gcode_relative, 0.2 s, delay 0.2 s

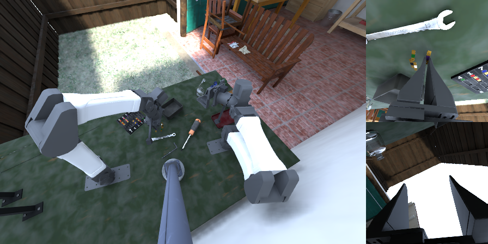R 288 -235 986, 84 50 -22, -47 86 20, 75. L 238 41 872, 21 -9 -97, 44 90 1, 5. Camera -96 -18 1478, 48 -13 -87, -27 -96 0

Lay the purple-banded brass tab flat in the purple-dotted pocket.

T2 G91 G1 X26.9 Y28.2 Z7.8 A-0.1 B1.1 C12.0 S0.9
